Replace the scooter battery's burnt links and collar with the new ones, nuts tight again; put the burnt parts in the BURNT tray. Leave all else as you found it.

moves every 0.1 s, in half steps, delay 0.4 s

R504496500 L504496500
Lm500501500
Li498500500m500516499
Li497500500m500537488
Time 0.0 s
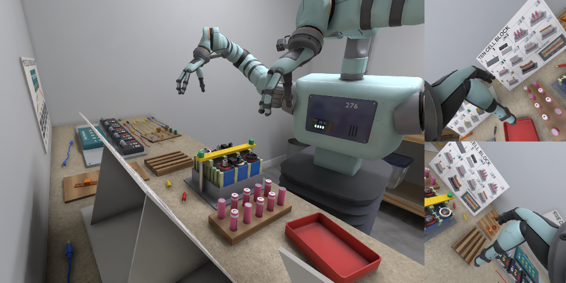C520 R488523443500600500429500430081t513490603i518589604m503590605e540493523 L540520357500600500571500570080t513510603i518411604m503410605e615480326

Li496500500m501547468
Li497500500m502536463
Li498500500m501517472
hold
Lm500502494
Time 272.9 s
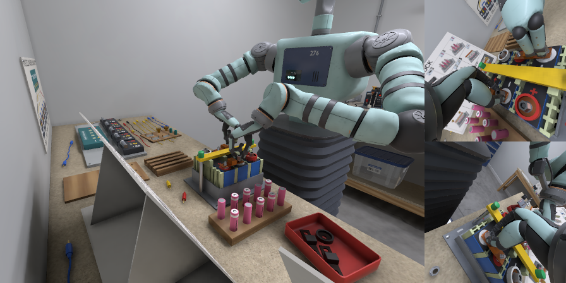C520 R523565424499600501571501430001t512529604i513549605m505537557e497527508 L527565395500600500600500506001t513471604i513450605m506463560e611531355

R502496502498606502500t502511497i502489496m500500498 L500496502502612500500e441490518
R502496502498566502500t501504499i501496499m500500499 L502496504500614500500t501486495m500500498
R502496502498514502500t500499500i500501500m500500501 L502496504500614500500
R502498502500454500500 L500496504500614500500
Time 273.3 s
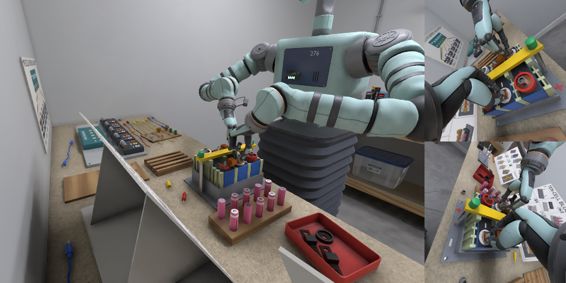C520 R523565424500600502495502400001t512529604i513549605m505537555e500533516 L527565395501600499572499431001t514470604i514450605m506463557e610523350

R502498502500410500500t500499500i499502500 L502496504500604500500t502489496i501512495m500500498
R500496502500392500500t501498500i500502500e467446519 L502496504500562500500t501496499i500504499m499500500
R500496502500388498500t500497500i500503500 L502496502500512500500t500501500i500499500m500500501
R502496498498388498500t500498500 L504496500498454500500i500498500
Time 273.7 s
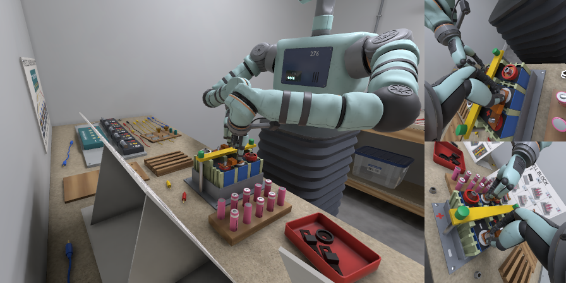C520 R523565424500600501464501407004t511527604i513551605m505537555e505540512 L527565395500600500494500400001t513470604i515450605m506463555e595520355

R504496496498390498500e486478450 L506498500498408500500t499501500i500498500
R506494498500390498500 L506498498500392500500t499501500i500497500
R504494500500388500500t501502501i500498500m500500507 L504498498500388502500t500503499i500496500
R504496500500388500500t501504501i500496500 L502498500500386502500
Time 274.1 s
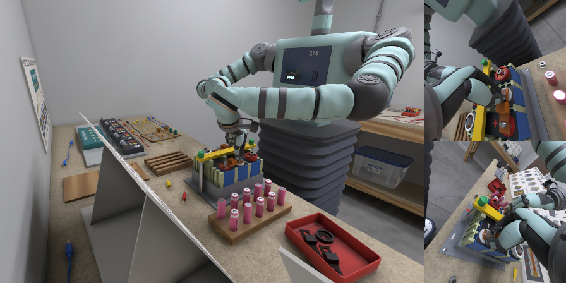C520 R522565425499600501543502410008t512525604i513555605m505537556e498529516 L527565395500600500463500407003t514472604i515449606m505463555e585516362

R504496502500398500500i500495500 L502496502502388502500t500502500m500500501e563512478
R502496502502436500500t501501500i500495500 L502496502502388502500t500502501i499499500m500501504
R500496502502478500500t501505498i500497499 L504496502500388502500t500499501i498502500m499501506e528524503
Rt501511496i501492497m500500497 L504496506500388500500t500496500i498504500
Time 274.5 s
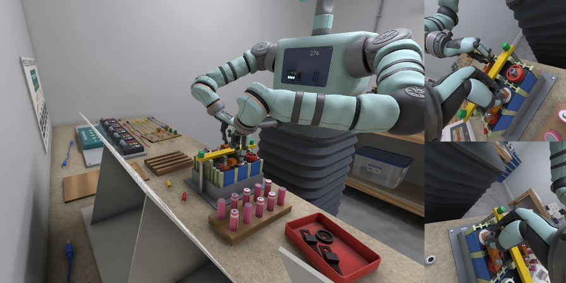C520 R523565424500600500596500473007t512525604i513554605m505537559e495523503 L527566395501600498543498410007t513474604i515445605m506463556e601521352

R500498504t501515495i502488495 L502496506500396502500t500495500i499505500
Rt500509497i501493497 L500496504498436502500t500495500i500506500
Rt501507498i501495498m500500497 L500496502498476502500t500499500i500503500
Lt500496498i501506498
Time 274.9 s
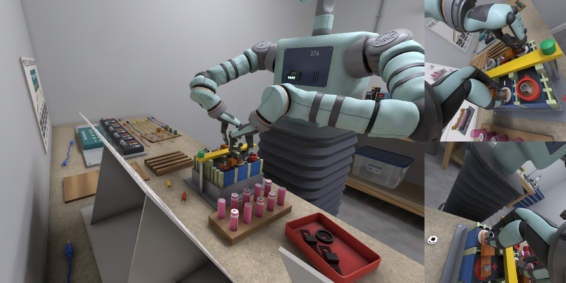C520 R523565424501600500599499512004t513527605i513550605m505537563e496519490 L528565395501600500596499474009t513476605i513445606m505464560e612524350

Rm500500497 Lt501489496i502511496m500500498
Rt502506498m500500497 Lt502484494i503515494m500500497
L502498502
Li502515494m500500497
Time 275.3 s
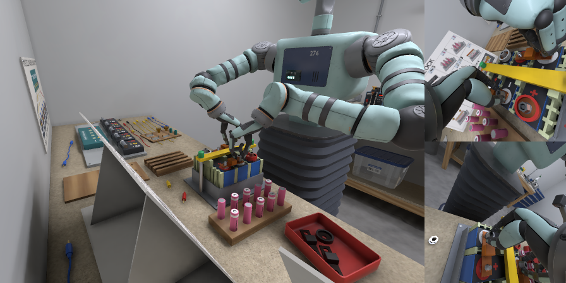C520 R523565424500600500599500511002t512529604i513550605m505537559e496519490 L527565395499600500599501514003t513472605i513449606m505464562e610529353

R502496504m500500498 L504498504
Lm501500497
hold
Rt502507498i501494498m500500499 L502498502
Lm500500497
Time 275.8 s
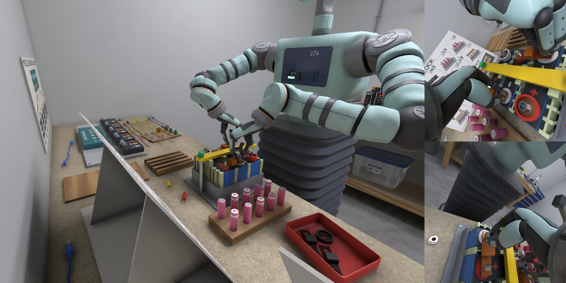C520 R523565424500600500599500511003t512528604i513550605m506537556e496519490 L527565395500600500599501514001t513471604i514450605m505464559e610529354

R502496502500524502500 L502498502500526498500
R502496502500570502500t502508498i501493498e496524558 L502498502500574498500
R500496502498602500500t502510497i501491497 L502498502500604498500e511460474
R500496504498612500500t502512497i501490497 L502498502502612500500m500499499
R500498504500612500500t502513496i502488496 L500498500502612500500
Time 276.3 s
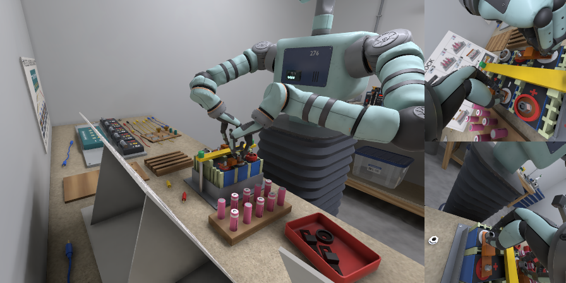C520 R523565424500600500599500511003t512528604i513550605m506537554e496519491 L527565395500600500599501514001t513470604i513450605m506464556e610529354

R500498502498612500500t502514496i502487495m500501499e508520568 L500496500502612500500
R502498502498612500500t503514495i503485494 L500496502502612500500
R502498502498612500500e521534527 L502498502502612502500
R502498502498612500500 L502498504502612500500
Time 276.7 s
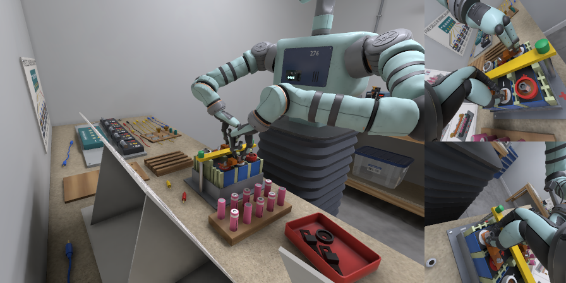C520 R523565424499600501585501447002t512529604i513550605m506537553e495524506 L527566395501600499585499447001t513470604i513450605m506463553e611521349

R504496502498614500500 L502498504500614500500
R504496502498588502500t502507498i500493498 L502496504500586500500t500493498i501508498
R502496500498540502500t501500500i499500500 L502496502500538500500t500499500i500499500
R504496500t500499500i500501500 L504498502498482500500t499500500
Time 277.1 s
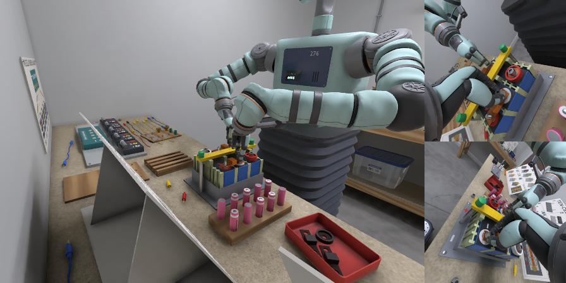C520 R523565425500600501516501401002t512530604i514550605m506538553e498529517 L527565395500600500516500401001t514470604i513450605m506462553e598518353

R504496502500502500500t500499500i500502500 L504498502498430500500t499501500i500498500
R504498500500482500500t500498500i500502500 L504498500498398500500t500501499i500498500
R502498500500446500500t500497500i500502500 L504498500500390500500t500502499i499497500
R502496502500422500500e475462527 L502496500500388502500i500497500
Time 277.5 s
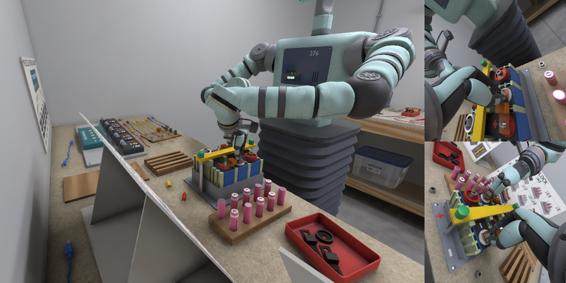C520 R522565425500600500457500410003t511529604i514551605m506538553e503537512 L527565395500600501456501410002t514471604i513450605m506462553e584515361

R500496502500414500500t501497500m500499503 L500496500500388502500i500498500e571510471
R500496500498414500500i499501500m500500505 L502498502500388502500m500500501
R500496500498414498500t501498500m500500505 L502498502500390502500t500501501i500499500m500501505e538512493
R500496500500414498500t501505500i499496500m500499507 L504496504502392502500t499498501i500505500m499501509
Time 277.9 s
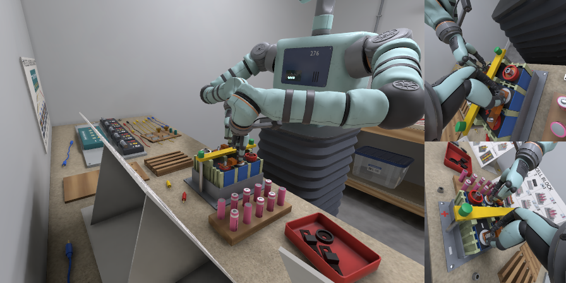C520 R523565425500600501474501403007t511527604i514553605m506538553e501534515 L527566395501600499522499402006t513474604i513447605m506462553e599518353

R500496498500414498500t501505500 L504496504502390502500i500505500
R502496498500434500500i500495500 L502496502500414502500t499496500i500505500
R502496500500470500500 L500494500498460502500t500496500i500500499
Rt500505498i501494498 L502496500t500499500i500503499m500500501
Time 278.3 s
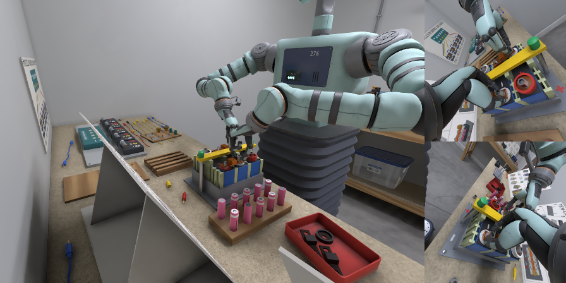C520 R523565425499600500539501408010t512524604i514555605m506538557e496526516 L527566395501600499588499452008t513475604i513445605m506463554e611520348

R502496502500498500500t501511496i502489496m500500498 L502498502500498500500t501495498i501508497m500500499
R502496502500518500500t501515495i503485494m500500497 L502498502500524500500t501489496i502514496m500500497
R502498502500554502500e505510532 L502498502500570498500t502485494i503517494
R502498502500578502500t502515495i502485494m500500497 L504498500500602498500m500500497e507460478
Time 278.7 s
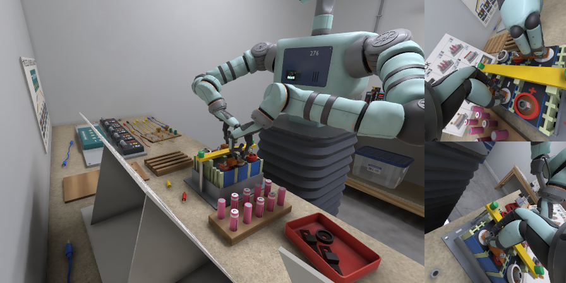C520 R523565424500600500576500435004t513527605i513551606m506537562e494522509 L527565395500600500600500509004t512472604i513448606m505464562e610526352

R502496504498586500500m500500497 L502496500500610500500t501487495m500500497
R502498504498586500500 L500496500502610502500
R502498502500586500500m500500497 L500498500502612500500m500500497
R502498502500586500500e524542487 L500498502502612500500
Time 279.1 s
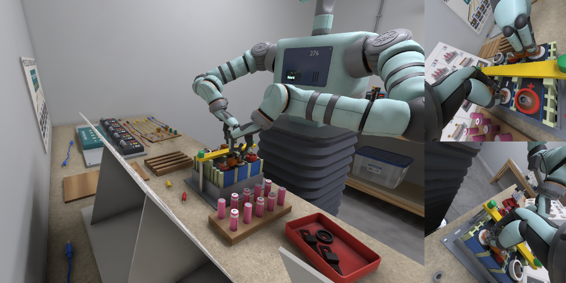C520 R523565424500600501563501422001t512529604i515549605m506537559e495523512 L527566395501600500599499485001t513471604i513450605m505463560e611522349

R502498502500588500500 L502496502502612500500
R502496502500568502500t502507498i501492498 L502496502500612500500m500500498
R502496502500530502500t499500500i501500500m500500501 L502496502500612500500
R502498502500480500500t500499500i500501500 L502496504500584500500t500493498i501508497m500500499
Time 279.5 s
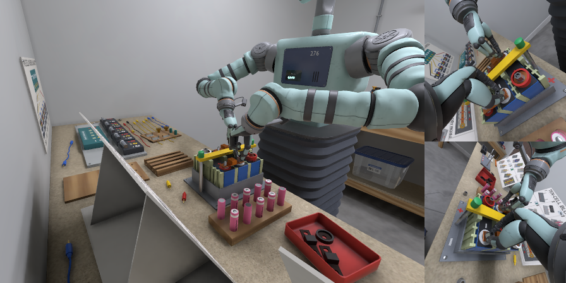C520 R523565425500600500502500400001t512530604i514550605m506537556e497528517 L527566395501600499555499416001t513470603i513450605m505463557e605517349

R502498502502428500500t500499500i500502500 L500496504500538500500t500499500i500499500m500500501
R502498502502398500500t500498500i499502500 L502496502498482500500t500501500
R502496500500388500500t500497500i500502500e472450509 L504498500498428500500i500498500
R502496498498388498500i500502499 L504498500498398500500t500501499i500498500
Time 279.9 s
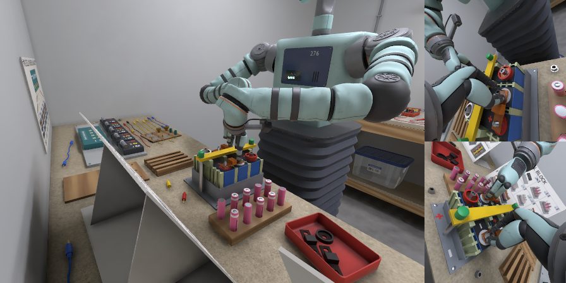C520 R523565425500600500456500410002t512529604i514550605m506537555e502535512 L527566395500600500472500404001t513471604i513451605m505463554e588514358

R502496498498390498500 L504496498500390500500t500502500i500497500
R502494498500388498500t500499500m500500501e492482440 L504498498500388500500t500502500i500497500
R504494500500388498500t501498500m500500503 L504498500500388500500e569504471
R504494500500388498500t501505500i499498500m499500506 L502496502500388502500i500498500m500500501
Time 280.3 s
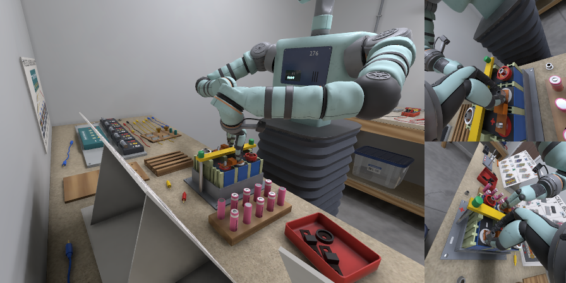C520 R523565425499600501523502403006t512527604i513554606m506537556e496525516 L527566396500600500480500402005t513474604i513449605m505463555e590515357

R504496500500388498500t501504500 L502496502500388502500m500500502e536510491
R502496500500414500500 L504498504500390502500t500497500i500504500m500500507
R502496500500460500500t500499500i500497500 L504496504500388502500i500504500
Ri500497500m500500501 L502494504500414504500i500504500
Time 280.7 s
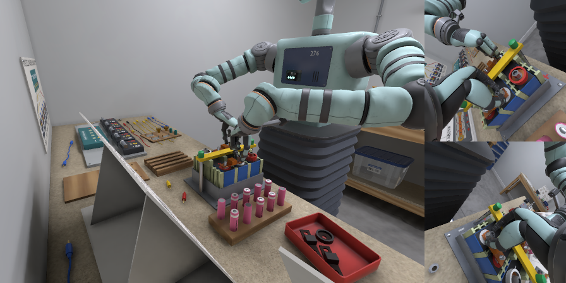C520 R523565425499600500588501452009t512525604i513555605m506537557e494520505 L527566395502600499560498420008t513475604i513446605m505463555e606516349

R502496504500498500500i501497500 L500494504498462504500t500497501i500499500
R502496502500522500500i501496500 Li499498500
R500498500502570502500t500501500i500499500 L502498502500498500500t499497501
R500500502500602502500t500507498i500495498m500500499 L502498500500524500500t500496498i500507498m500500499
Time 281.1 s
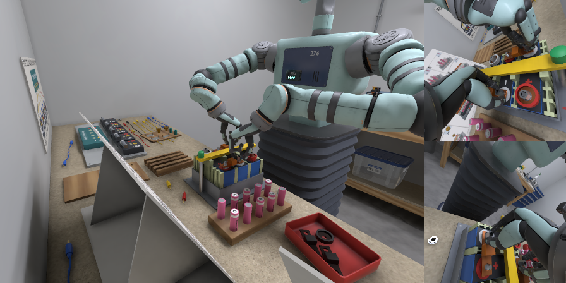C520 R523565424500600500599500510005t513527604i513553605m505537562e495517491 L528566395502600500600498493006t513474604i513446606m505464561e610521349

R498498504498610500500t501513496i501490496m500500497 L500500502500570498500t501490496i502513496m500500497
R500498504498612500500t502517494i502486494e501514580 L500498502500602498500t501490496i502514496
R500498502498614500500t503515495m500500497 L500496500500612500500t501489496i502514496m500500497e492464488
R502498502498612500500t503513496i502486495m500500497 L500496500502612502500t501487495i502515495m500500497
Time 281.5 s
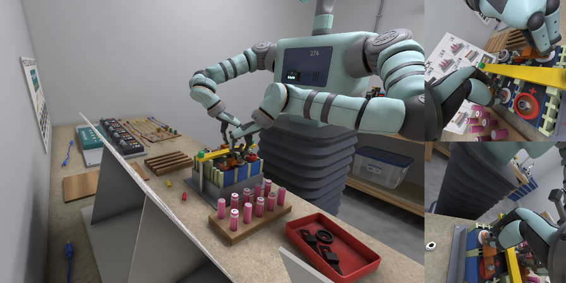C520 R523565424499600501599501486005t513526605i514551605m505536562e494518496 L527565395500600500599500511004t513472605i513447605m505463562e609523351

R502498504498610500500e517532525 L500496502502610502500t501487495i503516494
R502496502498612500500m500500497 L500496502502612500500m500500497
R502496502498614500500 L500496502502612500500
R502496502498588500500t502506498i501493497m500500499 L502496504502612500500
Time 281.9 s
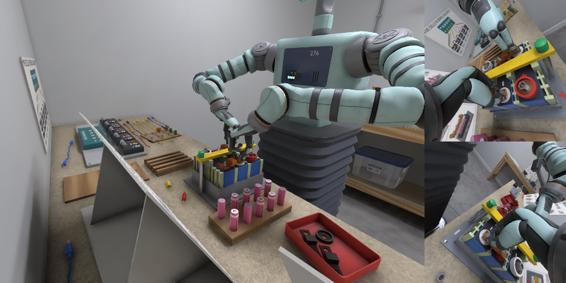C520 R523565424499600501555501416001t511529603i513550604m505537560e494521513 L527566395502600499584498446001t513470604i513449605m505463560e609516347

R502496502498540502500t500501500i500501500m500500501 L502496504500612500500i502515494m500500498
R502498502500482502500t500499500 L502496504500586500500t501493498i501507498m500500499
R502498502502428500500t500499500i500502500 L502494504500538500500t500499500i500499500m500500501
R502496502500398500500t501498500i500502500m500500501 L502496502498482500500t500501500
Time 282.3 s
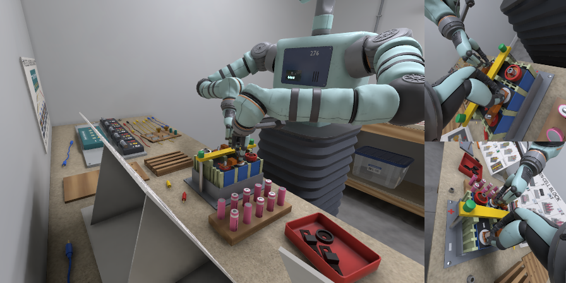C520 R523565425500600501473501404001t511530604i513550605m505537556e498529514 L527566395501600500515500401001t513470604i514450605m505463556e597515352

R502496500498390500500t500498500i500502500e474450511 L504498500498430500500i500498500m500500501
R502496498498390500500 L506498500498398500500t499501499i500498500
R502496498500390498500e487474460 L506496498498390500500t500502499i500497500
R502494498500388498500t500499500 L504496498500388502500i500497500
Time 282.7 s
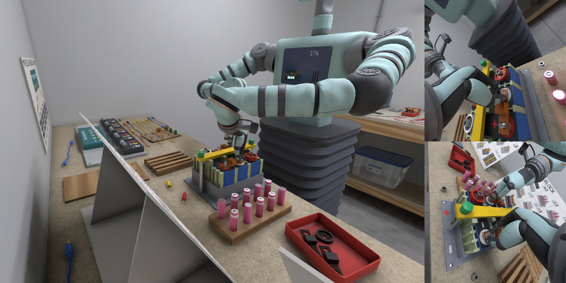C520 R523565425500600501481501402004t511528604i513552605m505537557e497528515 L527566395500600501456501410003t514472604i514450605m505463555e584513361

R504494498500388498500t501498500m500500502 L502498500500388502500
R504496500500388498500t502504500i500496500m500500505 L502498502500388502500
R504496502500388498500m500500504 L502496502502388502500t500501501m500500502e534506491
R504496502500412500500t501504500 L504496504502390502500t499497501i499504500m500501506
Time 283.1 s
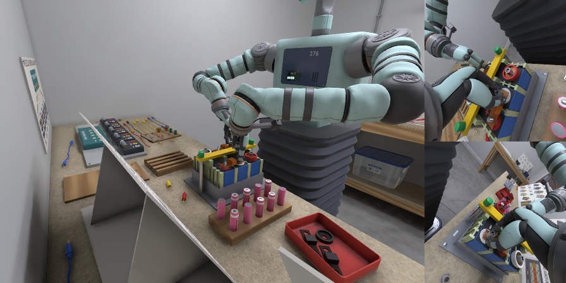C520 R522565425499600501560502420007t511526604i513554605m505537558e493519513 L527566395501600499522499402006t513474604i514447605m505463556e598515352

R502496500500458500500t500499500i500497500 L504496504500390502500
R502496502t501505498i501495498 L502494504498414502500t500496500m500500504
R502496504t501512496i502490496m500500497 L500494504498458502500t500499500i500501500
Rt501516494i502487494 Lt501496499i501505499
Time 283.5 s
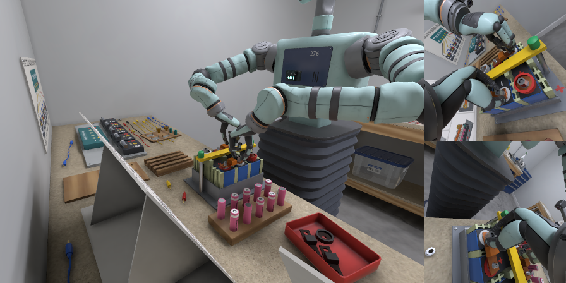C520 R523565425500600500600500493005t512527604i513552605m505537562e493516495 L527566395502600499588498453008t513475604i514445605m505463557e609514346

Ri502488495 Lt501491497i502510497m500500498
Rt502515495m500500497 Lt501487495i502514495m500500497
Le506526510
Rm500500497 Lt501487496i502514495m500500497e517566529
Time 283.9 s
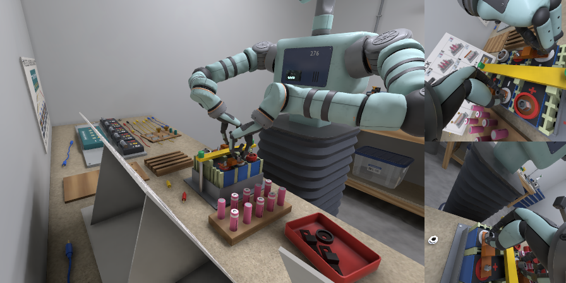C520 R523565424500600500599500512003t513528604i514549605m505537562e494515490 L527565395500600500599500511004t513472604i513448606m505464562e608520349

Le522588547
Lt501485495i503515494m500500497e520594561
Rm500500498 Le515592574
Lm500500497e509588584
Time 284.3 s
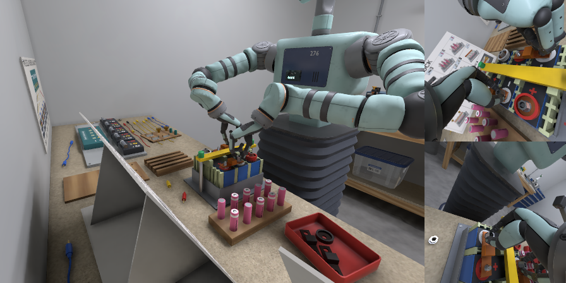C520 R523565424500600500599500512002t513528604i514549604m505537558e494515490 L527566395500600500599500511001t513470604i513450605m505463560e608523350

Le503580594
Rm500500498 Le501558582
Lm500500498
hold
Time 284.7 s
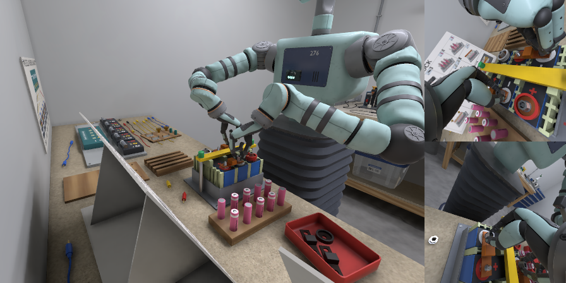C520 R523565424500600500599500512002t513529604i514549604m505537556e494515490 L527565395500600500599499511001t513470604i514450605m505463557e613543363

hold
Re506514500
Re516538499
Re524554499 Lm500499499
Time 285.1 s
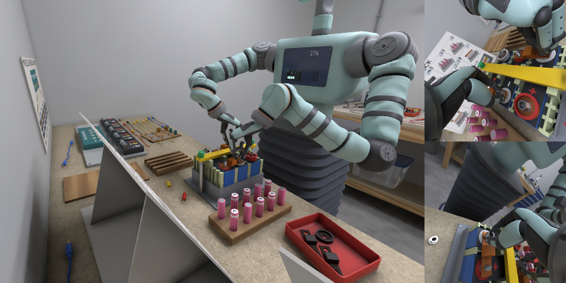C520 R523565424500600500599500512002t513529604i514549604m505537554e494515490 L527566395500600500599500511001t513470604i514450605m506463555e614555378

Re528558497
Re532556493
Re528542493
hold
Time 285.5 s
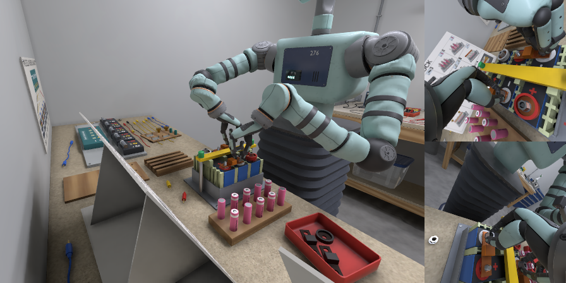C520 R523565424500600500599500512002t513529604i514549604m505537553e496519491 L527566395500600500599500511001t513470604i514450605m506463553e614555379

Lt503486494
hold
hold
R502498502500546500500 L502498502500548500500e505484470
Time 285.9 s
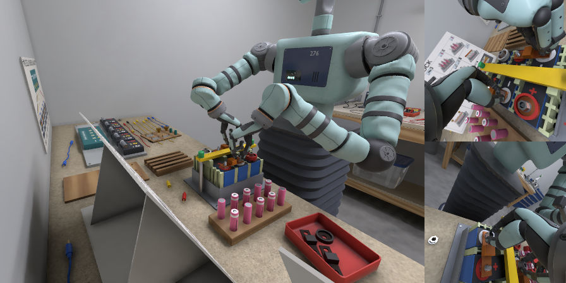C520 R523565424500600500599500511002t513529604i514549604m505537553e502530490 L527566395500600500599500511001t513470604i514450605m506462553e613555378

R502498502500594500500 L500498502500596500500
R500496502500610500500e523552577 L500496502502610500500e488456446
R500498502500612500500 L502496502502610500500
R500498502500614502500e533546569 L502496502502612502500e453456474
R500498502498612502500t504514495m500501499 L502496502502612500500
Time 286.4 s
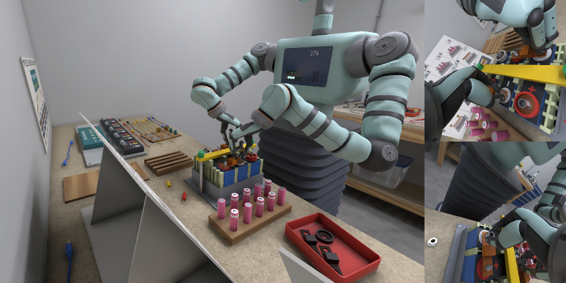C520 R523565424500600500600500497002t512529604i514549604m505537553e503533493 L527566395501600500600499496001t513470603i514450605m506462552e614553376

R502498502498612500500e541542539 L500496502500612500500e424450495
R502498502498612500500e549544516 L502496502500612500500
R502498502500612500500e554546494 L502496504502610500500
R502496502500604502500t503510497i501490497 L502496502500602500500t502489497i501511496
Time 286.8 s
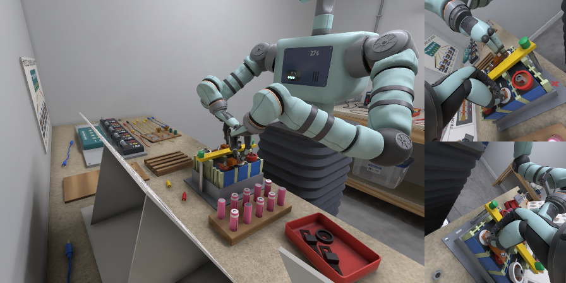C520 R523565424500600501572501430001t512529604i514549604m505537553e508543509 L527566395501600499571499430001t513470603i514450605m506462552e608544366

R502496502498564502500t500503499i500497499 L504496502500562500500t500496499i500504499
R504498502498512502500t499500500i500501500 L504496502500510500500t499500500i500499500
R504498500502454502500t499499500e471478515 L502496502498454500500t500501500
R502498500502410500500t499498500i500501500 L502498500498410500500t500501500i500498500
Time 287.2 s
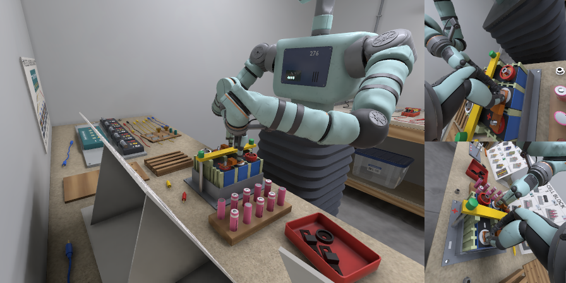C520 R523565424501600501483501401002t513529604i514550604m505538552e518552513 L527566395500600500482500402001t514470603i514450605m506462552e591532367

R502498500500392500500t500498500i500501500e441452516 L504498500500390500500t500502499i500497500e580560487
R500496500500388500500e450456492 L504498500500388500500
R500494500500386498500t500499500 L502498500500388502500t501501499
R502494500500386498500e460456451 L502498500500388502500e566548512
